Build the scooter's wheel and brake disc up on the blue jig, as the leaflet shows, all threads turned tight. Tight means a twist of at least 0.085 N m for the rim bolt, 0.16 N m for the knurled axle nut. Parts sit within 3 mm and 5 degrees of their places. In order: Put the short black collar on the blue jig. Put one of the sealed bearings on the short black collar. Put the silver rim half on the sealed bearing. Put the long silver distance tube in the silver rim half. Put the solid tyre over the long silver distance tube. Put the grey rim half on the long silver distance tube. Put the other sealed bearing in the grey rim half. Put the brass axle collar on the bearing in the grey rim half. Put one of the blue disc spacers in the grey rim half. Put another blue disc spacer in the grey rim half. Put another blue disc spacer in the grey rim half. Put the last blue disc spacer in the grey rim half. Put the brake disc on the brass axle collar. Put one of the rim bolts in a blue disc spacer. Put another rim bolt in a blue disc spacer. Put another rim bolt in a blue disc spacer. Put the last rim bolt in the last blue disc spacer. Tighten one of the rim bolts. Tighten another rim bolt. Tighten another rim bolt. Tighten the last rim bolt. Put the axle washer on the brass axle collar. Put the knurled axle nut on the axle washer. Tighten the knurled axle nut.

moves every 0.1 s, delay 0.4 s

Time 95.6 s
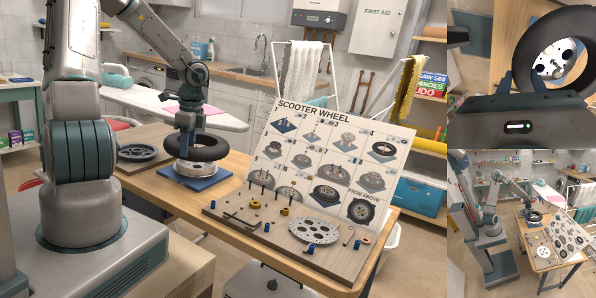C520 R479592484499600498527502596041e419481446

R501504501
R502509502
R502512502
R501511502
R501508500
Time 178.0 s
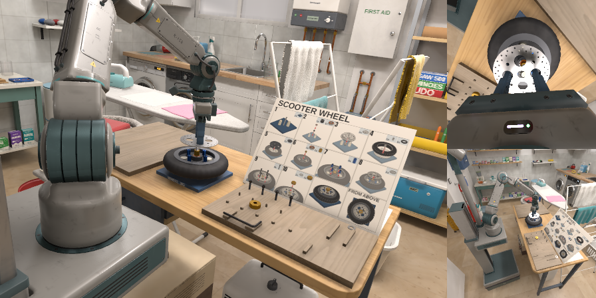C520 R485588504500600500484500599045e427486455

R501503500498500499500
R502506500496501498500
R501509500493501497500
R500510501492501498500
R500510501492500499500
R500509501494500499500
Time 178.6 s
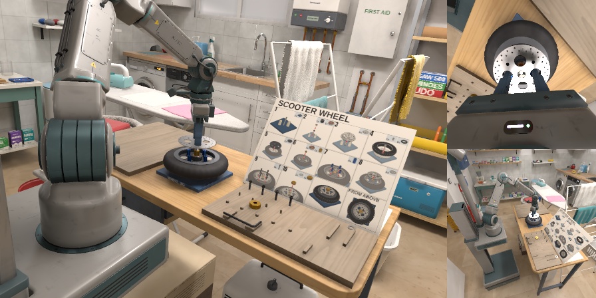C520 R484590505501600499484501599045e426487456

R500506500
R500503501
R501502500
R501502500
R500502498
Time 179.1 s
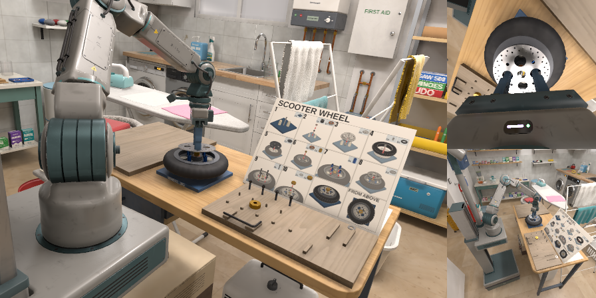C520 R484595505503599487486514598045e424495463

R500501497
R500500497
R500500497
R500501498503500501500
R500501499506500501500
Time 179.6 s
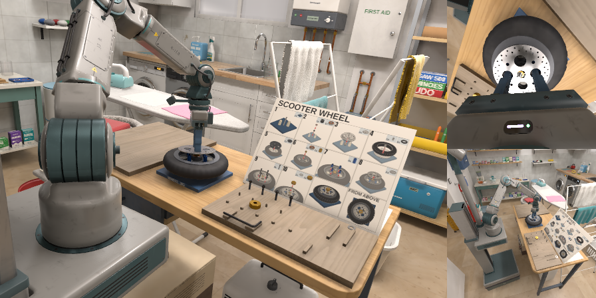C520 R485596505504599486486514598045e424496464

R500500500507500501500
R500500501507500501500
R500501501506500501500
R500502501504500501500
R500501501502500501500
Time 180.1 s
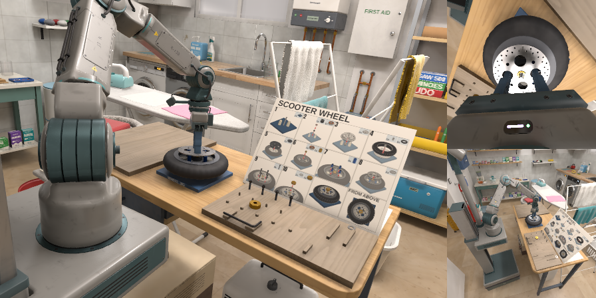C520 R485597504503599491486510598045e425493462

hold
hold
hold
R500502500
R500505500
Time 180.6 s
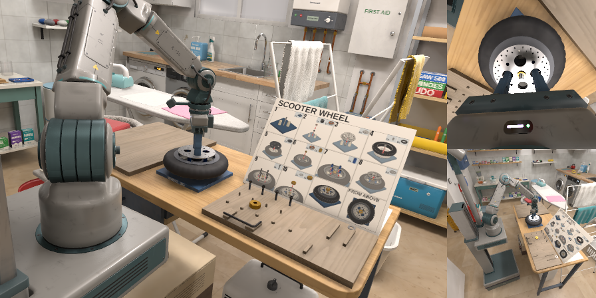C520 R485598505502600499485501599045e427491460

hold
hold
hold
R500502500500500500510
R500502500500500500505
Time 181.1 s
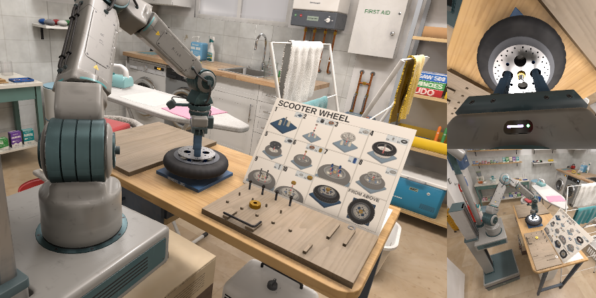C520 R484599505501600499485501599045e427491460

hold
hold
hold
hold
hold
R500490499
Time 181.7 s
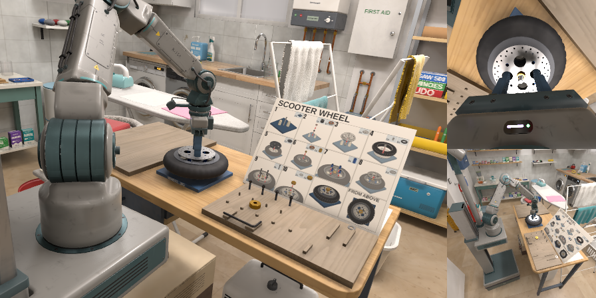C520 R484599505501600500485500599050e427491460

R501479499
R505470497500498500500e498489487
R512469494500497500470e502488487
R524477487500495500500e512490490
R536489480500494500500e522493496
R546505474500493501500e530499503
R550515472500493501500
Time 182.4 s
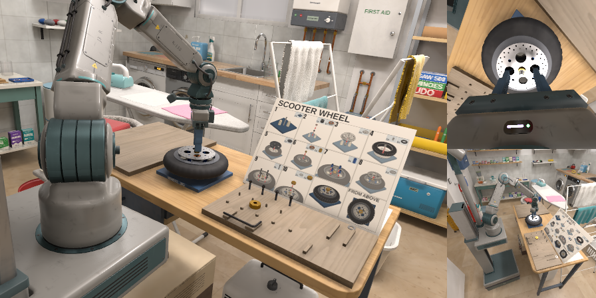C520 R485592504501600500485501599050e427488457

R551523471500493501500
R550526472500493500500
R545526475500492500500
R537523479500493500500
R527517484500494500500
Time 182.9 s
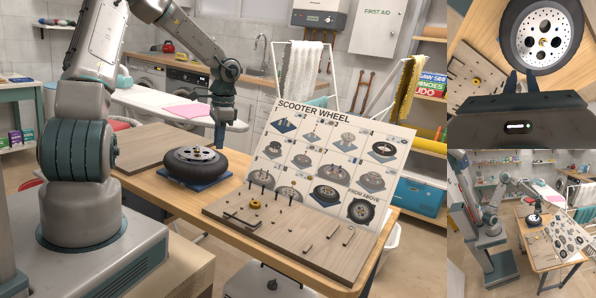C520 R504589494501600500474500597020e439486455

R518512489500496500500e516509504
R509506495
hold
hold
hold
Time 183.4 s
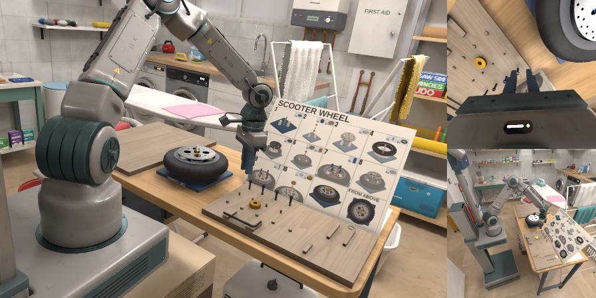C520 R525601482500600500462500593020e458491459

R502502501
R503506501
R502511501
R500514500
R500511500
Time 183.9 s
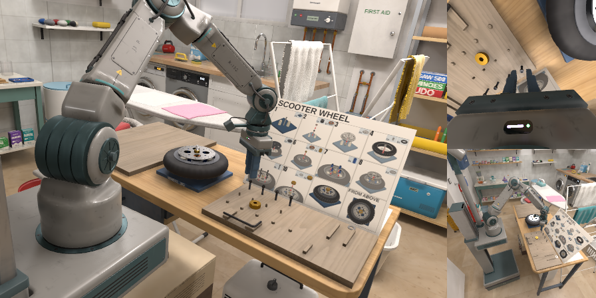C520 R527602481500600500461500592020e459493459

R500505500
R500501500
R500500500500500500480
R500500500
hold
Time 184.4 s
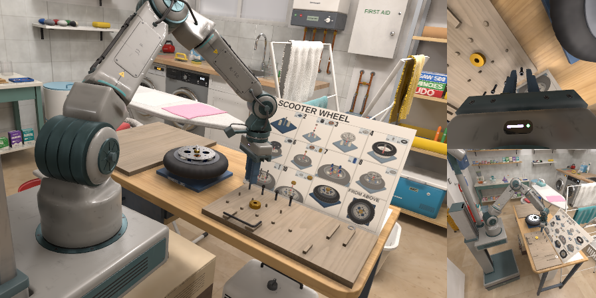C520 R528607481500600500461500592020e461495461

hold
hold
hold
R500489500
R497477501500498500500
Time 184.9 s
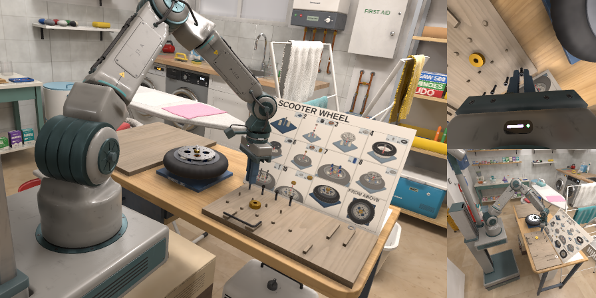C520 R528608481500600500461500592009e462496461

R484466505500490500500
R470463510500479500500
R454465515500466500500e468472475
R444472519500456500500e468473473
R438479521500451500500e472476473
R438484521500451501500e477480475
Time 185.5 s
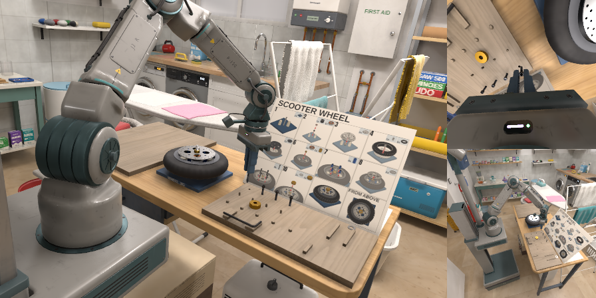C520 R524598483500600500452500588009e458491458

R441488519499451501500
R447491518499452500500
R460494514500460500500
R473497509500471501500
R487498504500485501500
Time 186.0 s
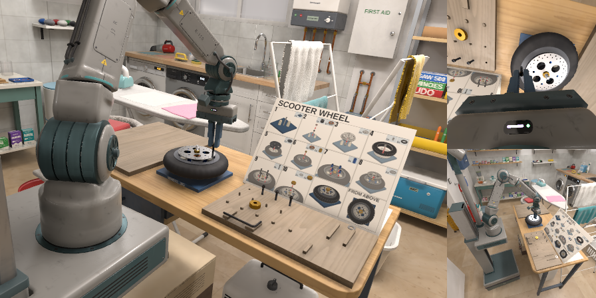C520 R494586493500600500404500527009e443478444

hold
hold
R500500500
R500501500500500500500
R500504500
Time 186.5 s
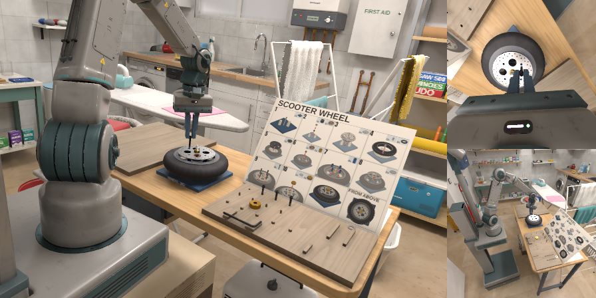C520 R479583498500600500403500474009e439474438

R501508500
R501511500
R500511500500499500500
R500508500500495500500
R500505501501490500500
R500503500501485500500
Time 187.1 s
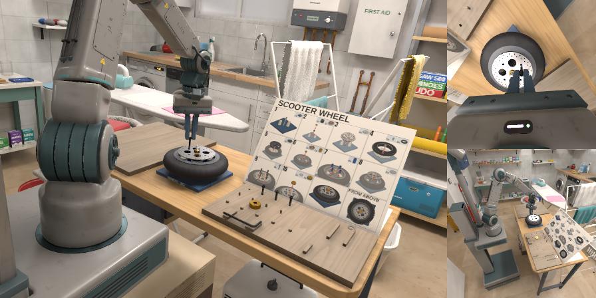C520 R479585498500600500403500474009e439474439

R500502499500483500500
R501501499500482500500
R501501500500481500500
R501502500500481500500e502501500
R500502500500480500500
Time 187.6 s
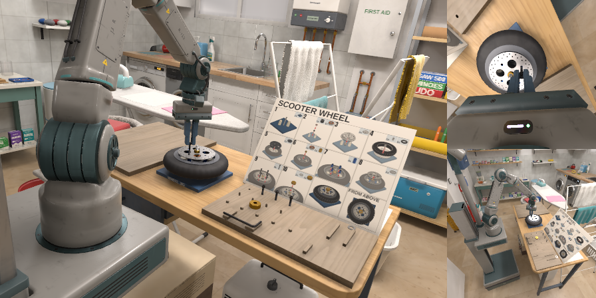C520 R479589498500600500408500462009e441475441

R499502500500476500500
R500502499500474500500
R500502499500482500500
hold
R500500500
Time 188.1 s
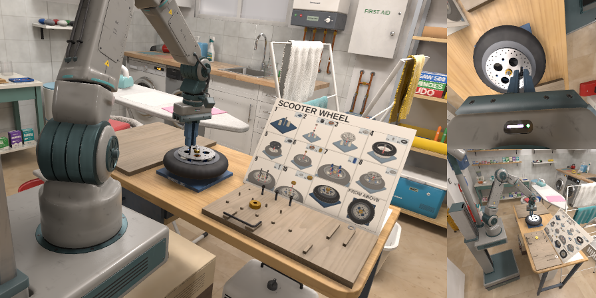C520 R479589498500600500426500433009e443475440

hold
R501501500500497501500
R500503500500484501500
R500506500500469500500
R500508500500458500500
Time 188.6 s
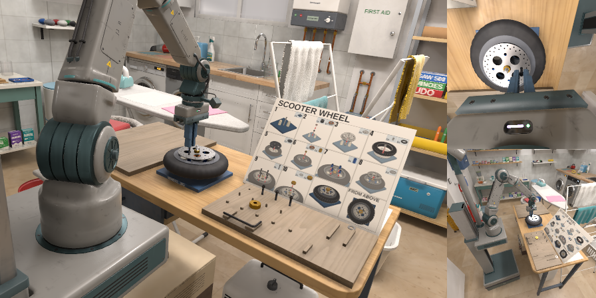C520 R479590498500600500445500417009e445475440

R500509500500454500500
R500507499500453500500e510501501
R500506499501453500500e509501500
R500505500501453500500
R500505500500454500500
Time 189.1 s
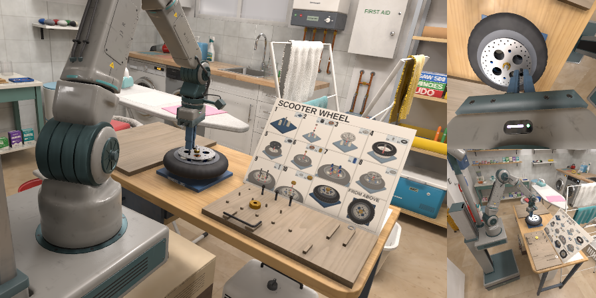C520 R479592498500600500480500402009e448476440

R500504500500459501500
R500503500500467501500e515501497
R500502500500481500500
R500501500500493500500
hold
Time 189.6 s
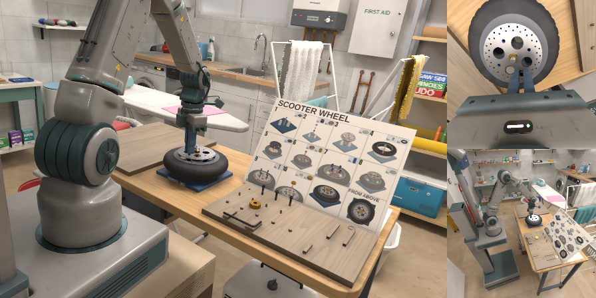C520 R479596498500600500559500420009e454476439

hold
R500501500500523500500
R500501500500547500500
R500501500500559500500
R500501500500560500500
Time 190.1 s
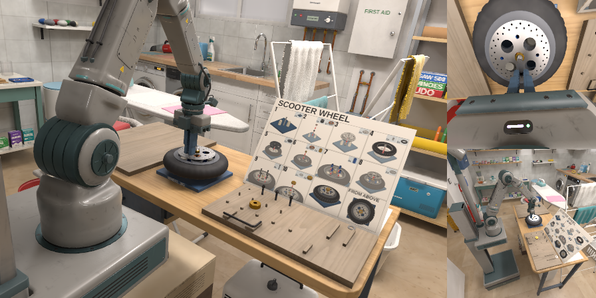C520 R479596498500600500581500442009e458476439

R500501500500560500500
R500501500499559499500
R500501500499559500500e482503508
R500501500499559500500
R500501500500560500500
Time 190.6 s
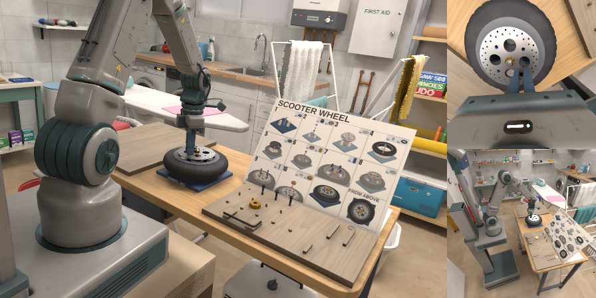C520 R479596498499600500522501402009e453476440

R500501500500560499500
R500501500499560500500
R500501500499559500500e481505510
R500501500500559500500
R500501500500559499500
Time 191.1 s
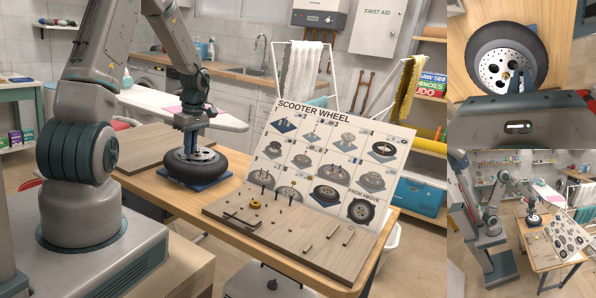C520 R479596498500600500426500432009e445477444

R500501500500559500500
R500501500500559500500e480509510
R500501500500559500500
R500501500499559500500
R500501500499559500500
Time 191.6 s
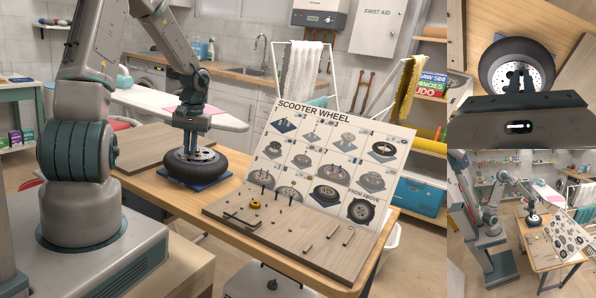C520 R479596498500600500405500531009e437480448

R500501500500559500500e477514512
R500501500500559499500
R500501500500559499500
R500500500500559500500
R500500500500559500500e479519512
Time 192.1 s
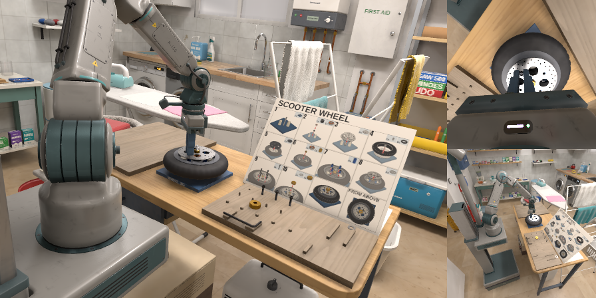C520 R479597498499600500480500598009e427484453

R500500500500559500500
R500501500500558499500
R500501500500558500500
R500500500500559500500e481523512
R500500500499559500500
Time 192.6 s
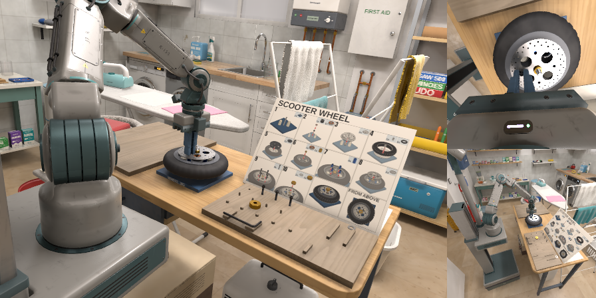C520 R479597497499600500575500566009e416492458

R500500500499559500500
R500500500500559500500
R500501500500555499500e487522509
R500500500500535499500
R500500500500514500500
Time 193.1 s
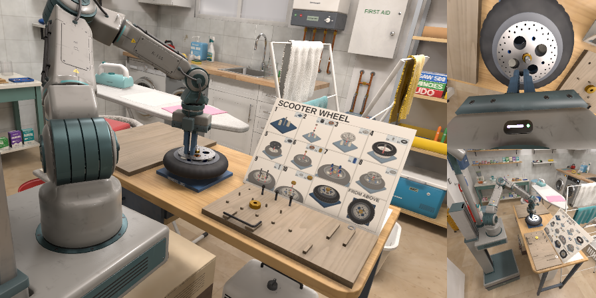C520 R479597498500600500595500467009e407503464

hold
hold
R500500500499499500510
R500500500499500500507
R501500500500500500500
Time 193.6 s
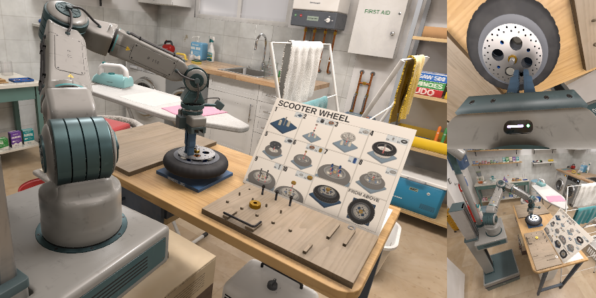C520 R479597498500600500548500412009e402511467

hold
R500499500
R500493500
R503486499500498500500
R513486494500489500500
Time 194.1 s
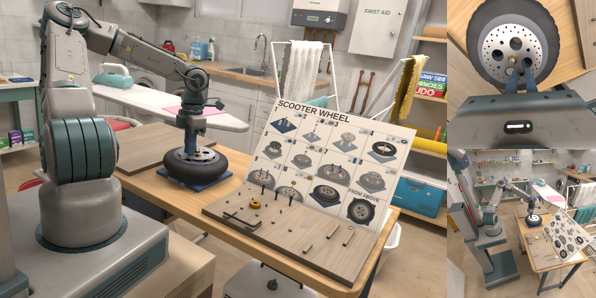C520 R479597498500600500548500412016e402511468

R524492489500477500505
R538500483500461500500e536485504
R549506479500450500500e548484505
R556509476500444500500e557484504
R558510475500443500500e562486502
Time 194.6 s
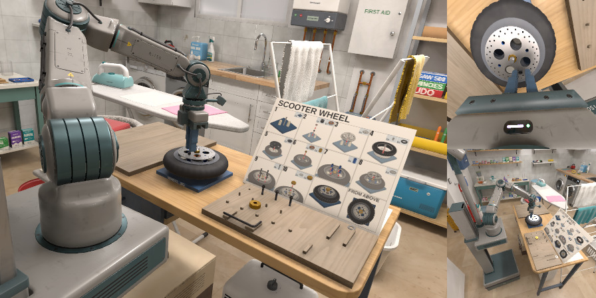C520 R481593497500600500553500415016e404508467

R559510474500443500500e563489499
R559511474500443500500e564492496
R559511473501443500500e563495492
R558510474501443500500e562498489
R553509477500442500500e556500487
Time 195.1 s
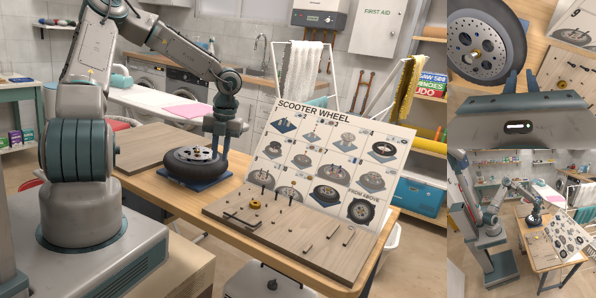C520 R506595486500600500599500485021e429500468

R546508480500444500500e549501485
R534506485500454500500e537501486
R523504489501467500500e525500489
R511502495501482500500
R504501499500493499500
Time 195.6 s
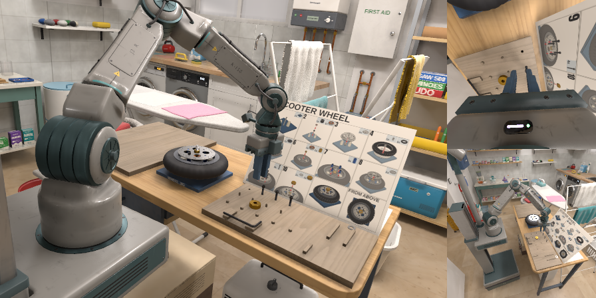C520 R536601473500600500565500576021e461498464

R500500500
hold
hold
R500504500
R499509500
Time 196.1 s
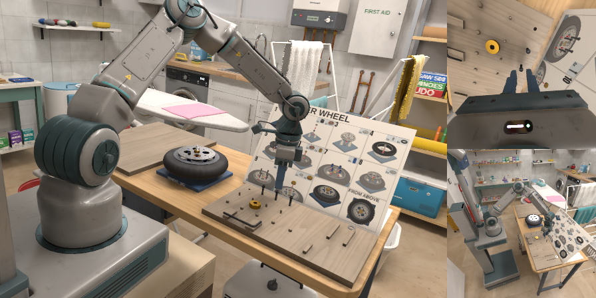C520 R546603468500600500519500598021e473498459

R499512500
R500511500
R500507500
R500504500
hold
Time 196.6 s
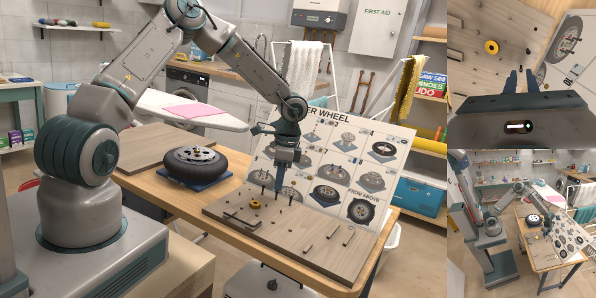C520 R546604468500600500519500598021e473499459

hold
R500499500500500500480
hold
hold
hold
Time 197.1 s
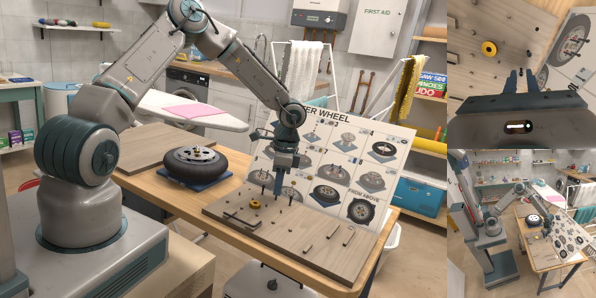C520 R546608468500600500519500598021e474500460

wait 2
R500490500
R498479501500499500500
R491467506500491500500
R482463514500480501500
R470464524500468501500
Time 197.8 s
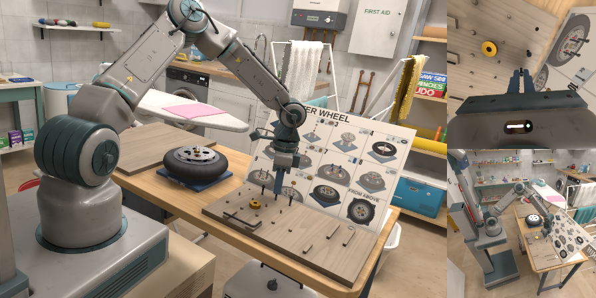C520 R546608468500600500519500598009e474500460

R460470532500458500500e470476487
R453478536500453500500e469479488
R451484538500452500500
R450489539500453501500
R450491539500453501500
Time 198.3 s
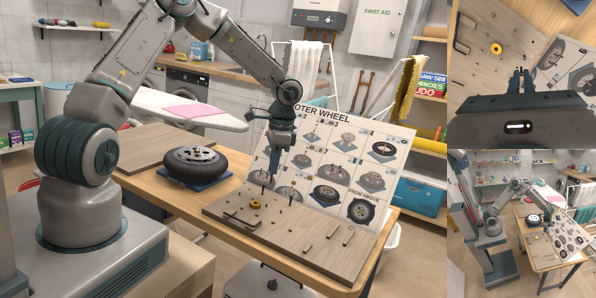C520 R539592474500600500493500600009e466490455

R449494539500453500500
R451496539500452500500
R455498536500452500500e488499501
R461499531500454501500e491501502
R470500523500463501500
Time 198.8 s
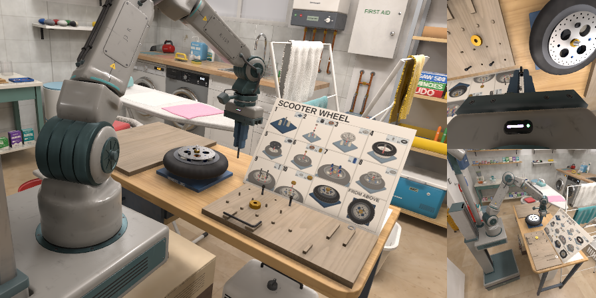C520 R514584493500600500420500561009e452482449

R480500515500473501500
R490500507501485500500
hold
hold
hold
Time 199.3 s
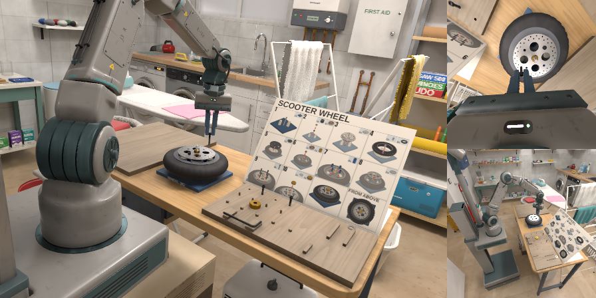C520 R492583510500600499401500484009e447481449

R500504501
R499508500
R499511500
R500511500500499500500
R500508500500495500500
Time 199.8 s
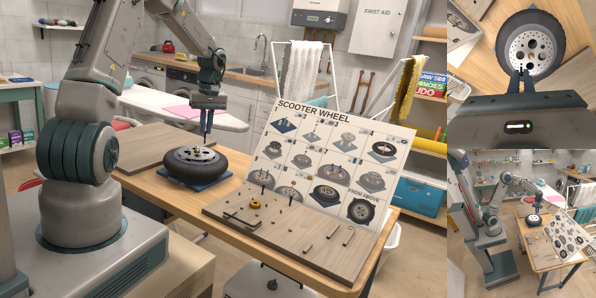C520 R490583512500600500404500471009e447481449

R500505500500490500500
R500503499500485500500
R500502499500483500500
R501501499500482500500
R501501499500481500500
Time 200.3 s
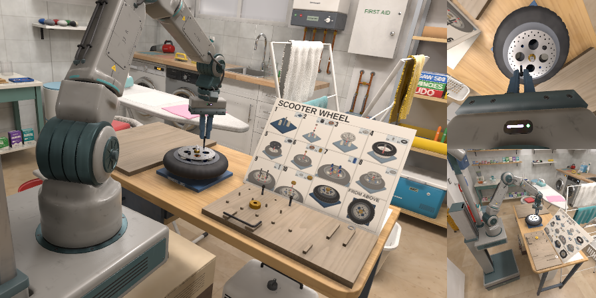C520 R490588512500600500405500469009e448483451

R501501500500481500500
R500501501500481500500
R500502501500476500500
R500503499500474500500e505500499
R500502499500482501500
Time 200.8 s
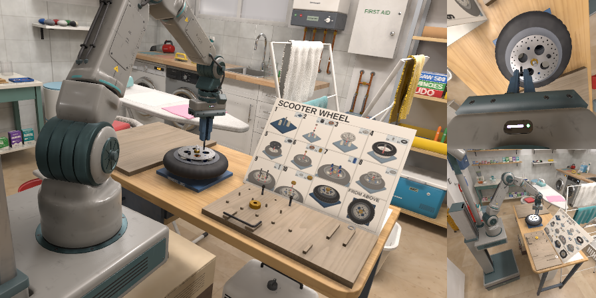C520 R490589512500600500418500442009e450482450

hold
R500500500500499500500
hold
R500500500500497500500
R501503500500484500500
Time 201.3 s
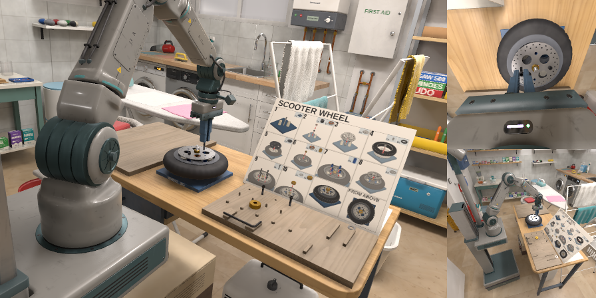C520 R490590512500600500446500416009e453482449

R501507500500469500500
R501509500500458500500
R500508500500454500500
R500506500501453500500
R500506500501453501500e511501498
